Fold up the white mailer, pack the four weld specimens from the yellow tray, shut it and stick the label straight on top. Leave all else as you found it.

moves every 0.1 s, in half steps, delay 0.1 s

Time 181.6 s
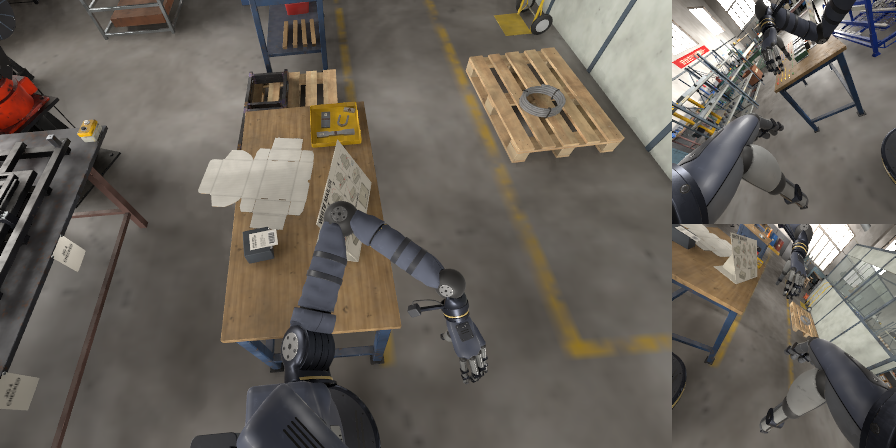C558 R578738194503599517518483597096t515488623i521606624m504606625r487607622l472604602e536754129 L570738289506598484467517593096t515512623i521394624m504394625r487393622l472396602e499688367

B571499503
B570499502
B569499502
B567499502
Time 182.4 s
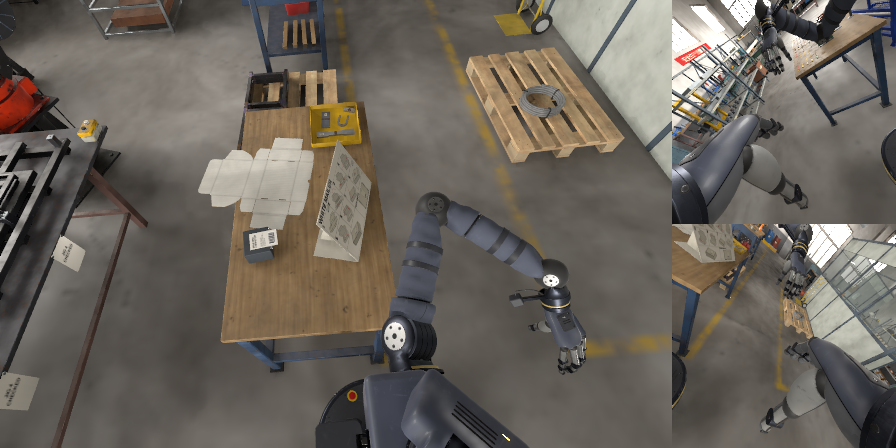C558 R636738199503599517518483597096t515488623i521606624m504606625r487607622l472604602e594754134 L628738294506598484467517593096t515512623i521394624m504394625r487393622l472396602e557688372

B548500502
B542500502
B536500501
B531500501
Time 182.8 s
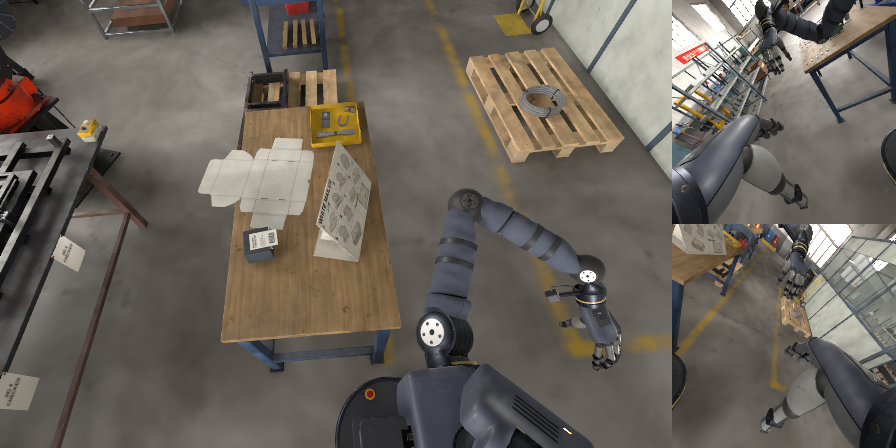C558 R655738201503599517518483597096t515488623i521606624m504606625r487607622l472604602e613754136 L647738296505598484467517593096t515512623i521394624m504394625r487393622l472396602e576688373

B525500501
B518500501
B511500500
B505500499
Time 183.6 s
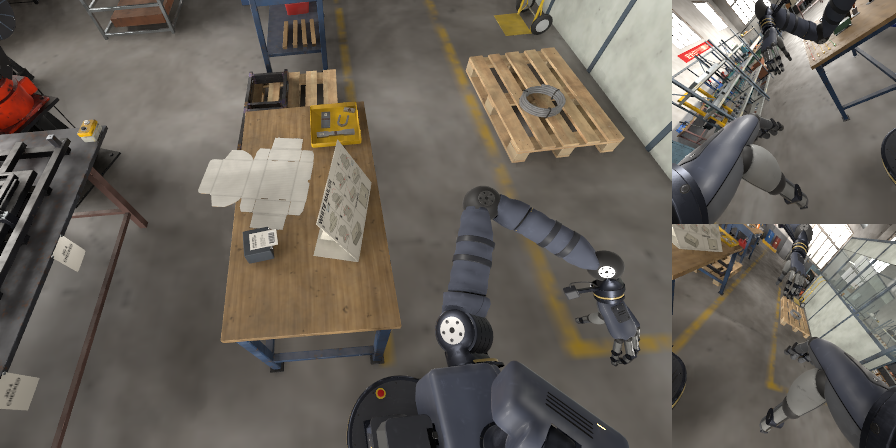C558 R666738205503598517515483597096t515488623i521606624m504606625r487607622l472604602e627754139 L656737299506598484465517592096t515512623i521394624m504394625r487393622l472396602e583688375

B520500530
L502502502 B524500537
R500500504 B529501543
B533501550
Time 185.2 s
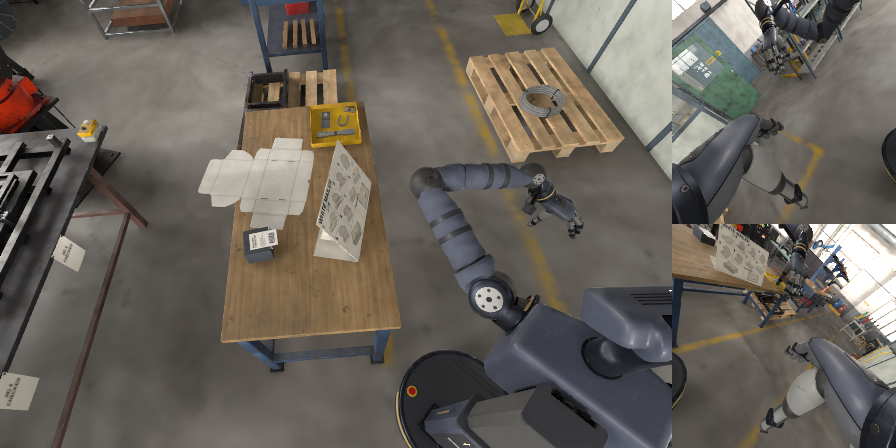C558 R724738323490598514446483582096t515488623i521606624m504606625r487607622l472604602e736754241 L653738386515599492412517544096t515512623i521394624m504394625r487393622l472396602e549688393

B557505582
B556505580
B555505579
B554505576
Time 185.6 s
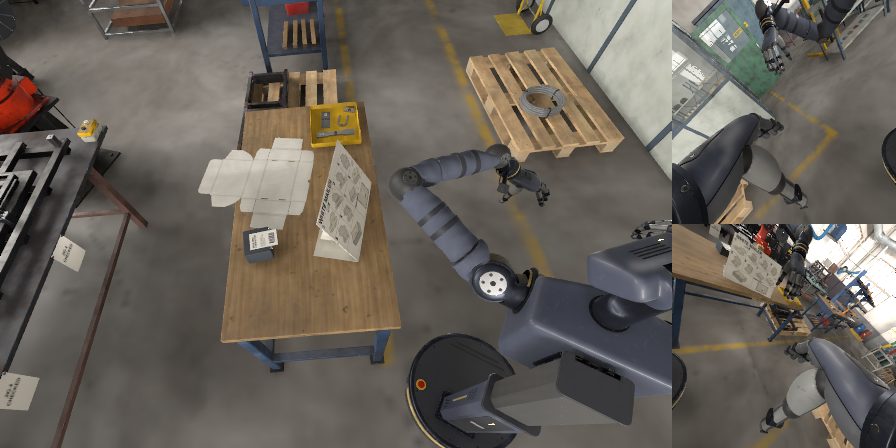C558 R721738375486598511425483563096t515488623i521606624m504606625r487607622l472604602e756754307 L635738416517599497403517517096t515512623i521394624m504394625r487393622l472396602e531688392

R496498500 B553504573
B550504570
B547504569
B545504565
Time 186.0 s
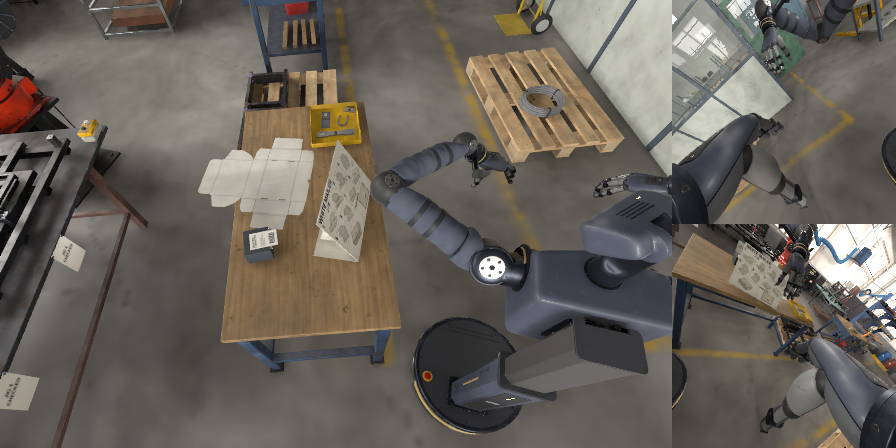C558 R708738415484598507412483545096t515488623i521606624m504606625r487607622l472604602e758754356 L615738435517599501402517495096t515512623i521394624m504394625r487393622l472396602e519688389

B542503558
R500500498 B538503553
B535503549
B531502544
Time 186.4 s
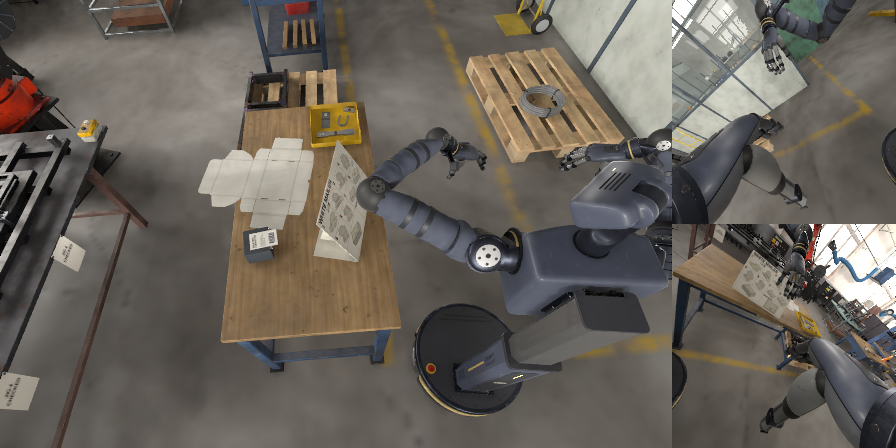C558 R691738443483598505406483528096t515488623i521606624m504606625r487607622l472604602e751754394 L596738446517598504404517477096t515512623i521394624m504394625r487393622l472396602e511688384

L500498498 B527502536
R500498496 B523502530
B519501523
B514501516
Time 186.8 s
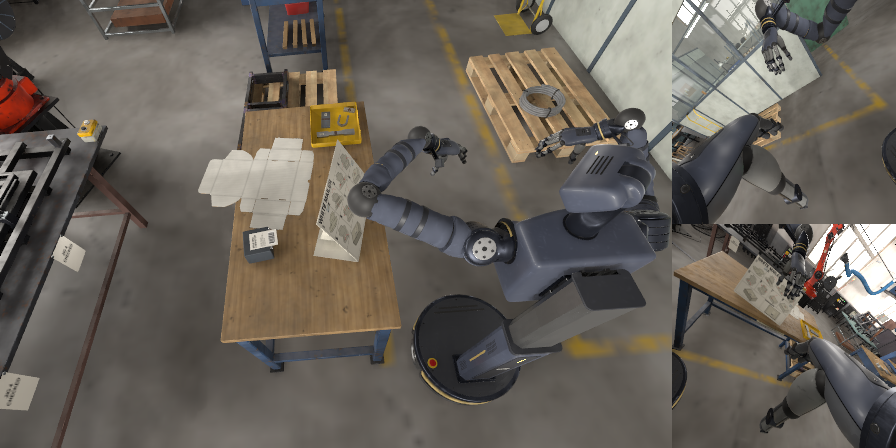C558 R679738459483599503403483518096t515488623i521606624m504606625r487607622l472604602e744754416 L584738452516598506407517468096t515512623i521394624m504394625r487393622l472396602e506688381

R504500496 L504498498500502500500 B509501512
B504501507
B503501503
R500498498 B508501502
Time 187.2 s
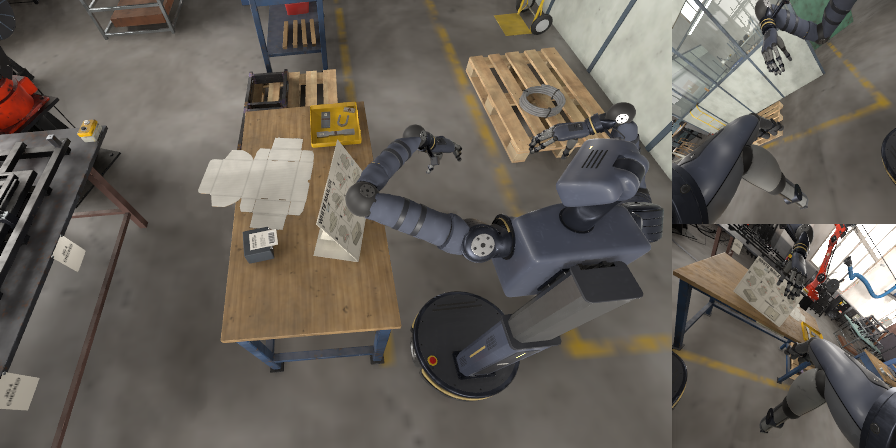C558 R677738462483598503403483516096t515488623i521606624m504606625r487607622l472604602e743754421 L582738453516598506407517467096t515512623i521394624m504394625r487393622l472396602e505688382

R500500502500502500500 B517501502
B527501498
B535501493
B543500491
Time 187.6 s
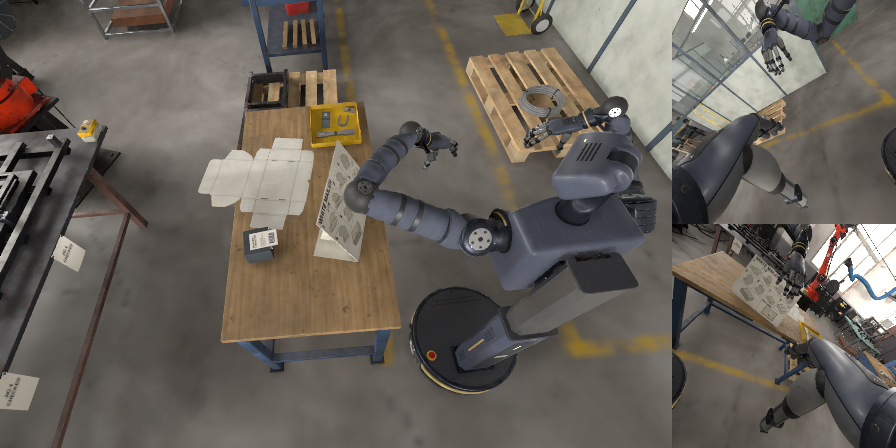C558 R674738471483598503403483515096t515488623i521606624m504606625r487607622l472604602e741754430 L579738460516598507408518465096t515512623i521394624m504394625r487393622l472396602e504688386

R502500502 B550500490
B556499491
B560499491
B564499492
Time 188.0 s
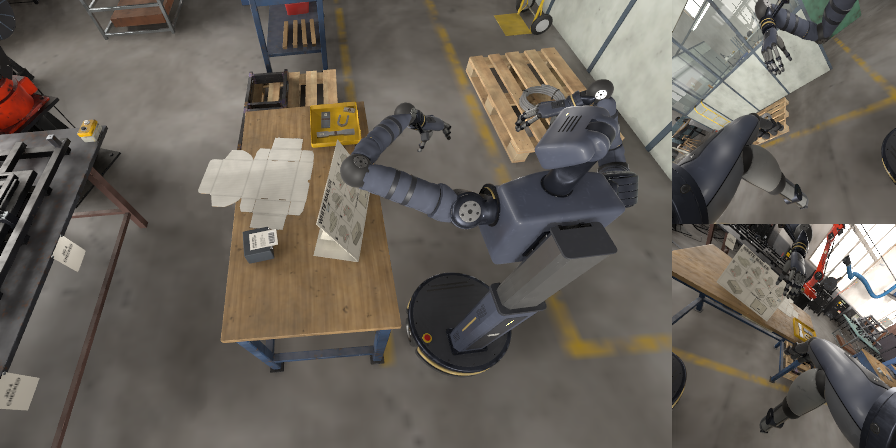C558 R672738497483598503403483516096t515488623i521606624m504606625r487607622l472604602e738754457 L577738487516598506408517465096t515512623i521394624m504394625r487393622l472396602e501688414

L500502502 B567498494
B568498494
B568498497
B567498498
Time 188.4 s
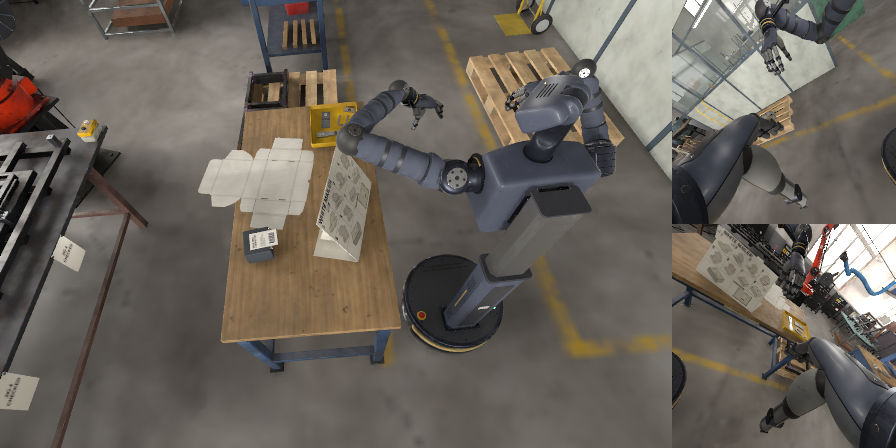C558 R670738523483598503403483517096t515488623i521606624m504606625r487607622l472604602e736754479 L575738514516598506408517466096t515512623i521394624m504394625r487393622l472396602e499688438

B565498499
B561498501
B556499502
B549499503
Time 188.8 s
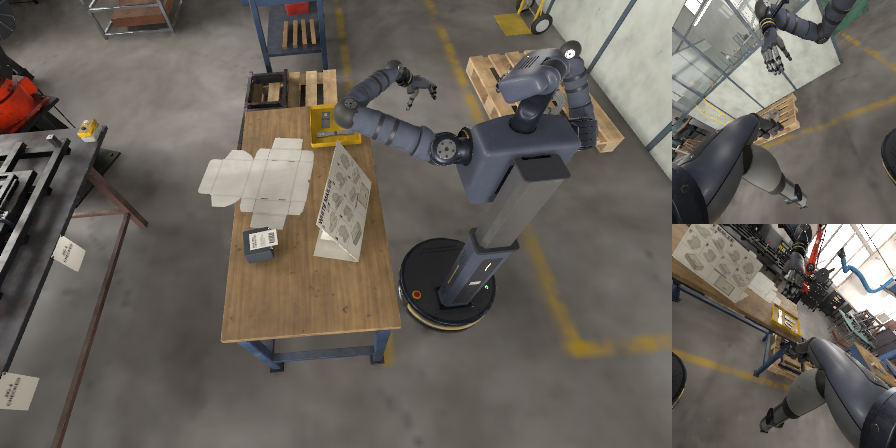C558 R668738554483598503403483517096t515488623i521606624m504606625r487607622l472604602e734754512 L573738545516598506407517466096t515512623i521394624m504394625r487393622l472396602e496688473

B542499502
B535499502
B527499502
B518499502
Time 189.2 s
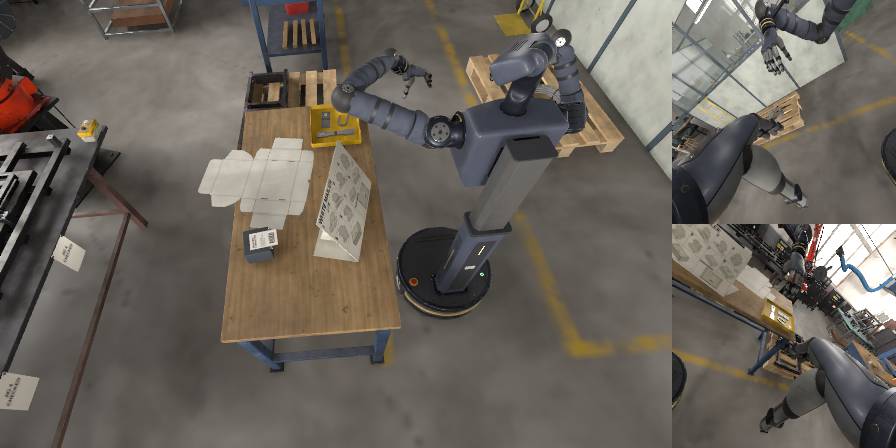C558 R667738570483598503403483517096t515488623i521606624m504606625r487607622l472604602e732754528 L572738561516598506407517466096t515512623i521394624m504394625r487393622l472396602e495688489

B508499502
hold
hold
hold
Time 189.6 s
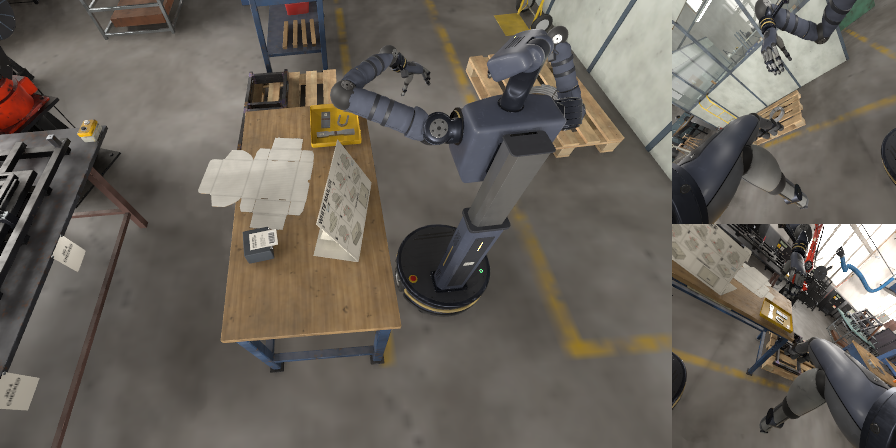C558 R666738571483598503403483517096t515488623i521606624m504606625r487607622l472604602e732754531 L571738562516598506408517466096t515512623i521394624m504394625r487393622l472396602e494688490

hold
hold
hold
hold
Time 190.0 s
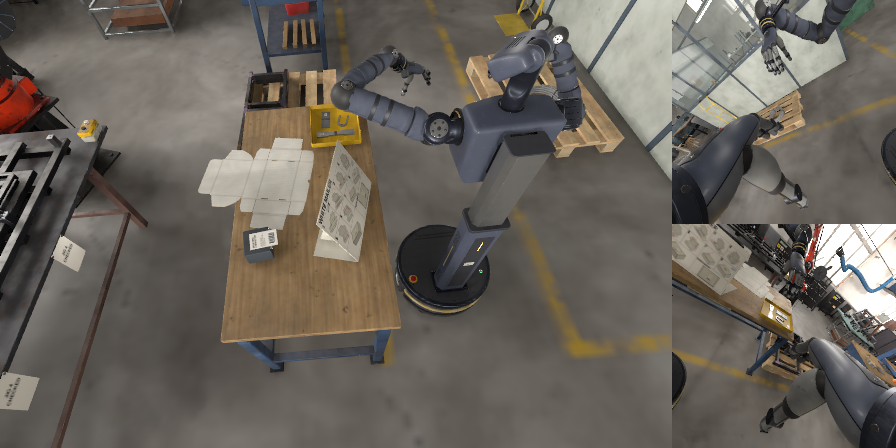C558 R666738572483598503403483517096t515488623i521606624m504606625r487607622l472604602e732754531 L571738563516598506408517466096t515512623i521394624m504394625r487393622l472396602e494688490

B500500500
B506500500
B517500500
B525500502
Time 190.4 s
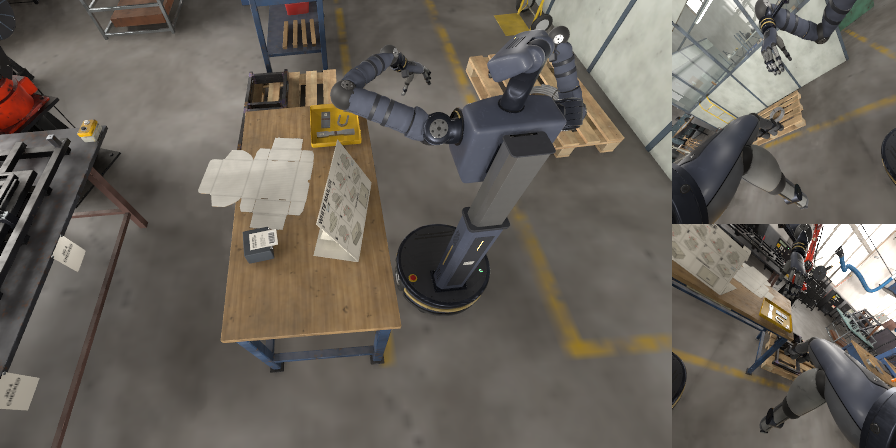C558 R667737573483598504403483518096t515488623i521606624m504606625r487607622l472604602e732754533 L572737565516598506407518467096t515512623i521394624m504394625r487393622l472396602e494688495

B524500505
B513500506
B505500507
B505500509
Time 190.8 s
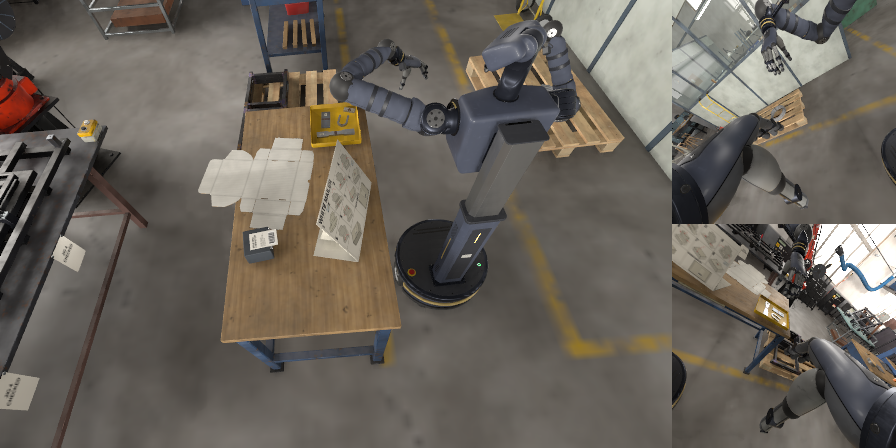C558 R664739584483599502403483517096t515488623i521606624m504606625r487607622l472604602e731754540 L570739574516599505408517465096t515512623i521394624m504394625r487393622l472396602e494688500

B510500514
B516501523
B521501531
R495504512 L495506510 B525501538
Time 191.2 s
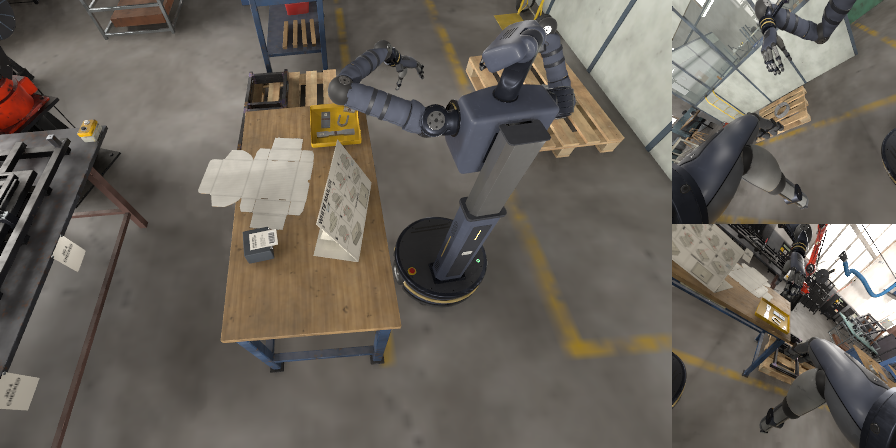C558 R658738588483598502402482511096t515488623i521606624m504606625r487607622l472604602e727754549 L564738574516598507410517461096t515512623i521394624m504394625r487393622l472396602e492688498

B529501544
B533502551
R498500498 L498498498 B537502557
B540503562
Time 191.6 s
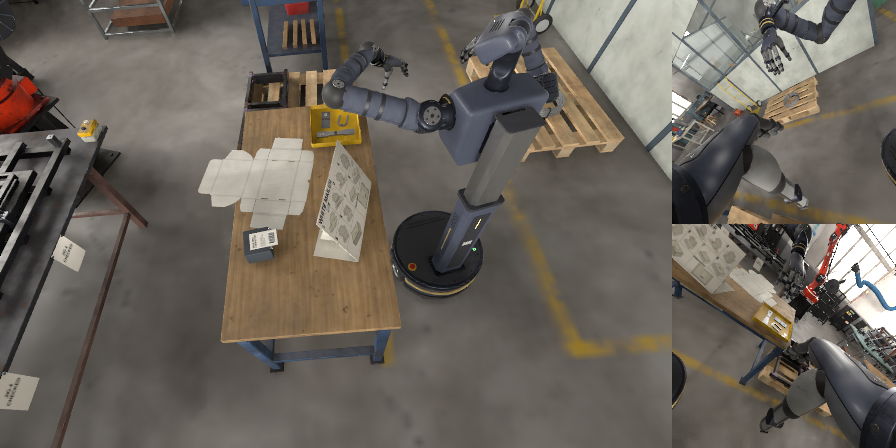C558 R639737604483598500402482498096t515488623i521606624m504606625r487607622l472604602e714754574 L548738577515598509416517449096t515512623i521394624m504394625r487393622l472396602e487688493

B543503566
B546504569
L498500496 B549504572
R498498498 B551504575
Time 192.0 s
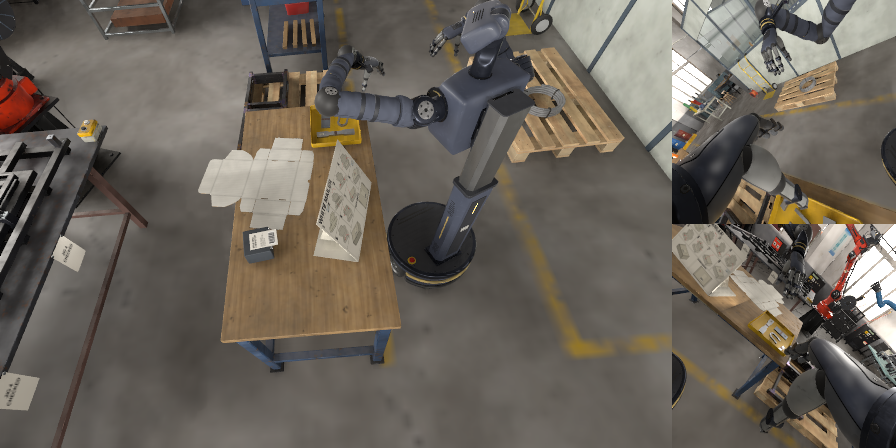C558 R602738625483598495405483475096t515488623i521606624m504606625r487607622l472604602e678754616 L519738577512598512430517431096t515512623i521394624m504394625r487393622l472396602e480688480

B553505577
B554505580
B555505579
B556505579
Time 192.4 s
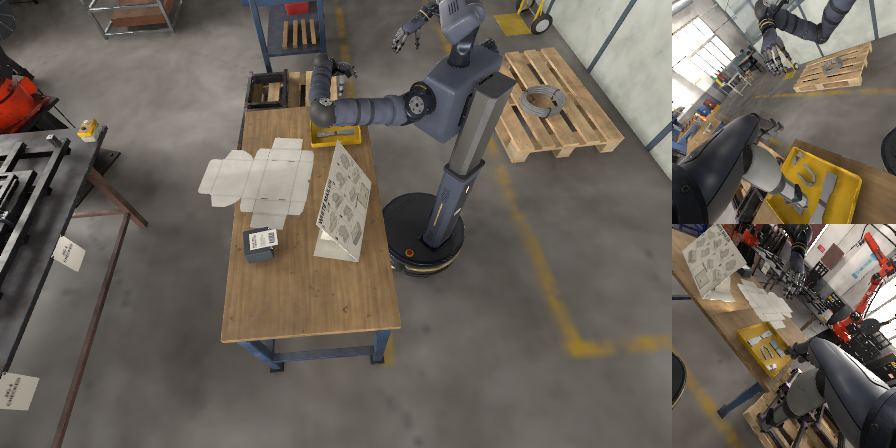C558 R558738638485598491414483452096t515488623i521606624m504606625r487607622l472604602e635754647 L490738571509598515449517416096t515512623i521394624m504394625r487393622l472396602e476688466

B556505581
B556505581
B556505580
B555505579
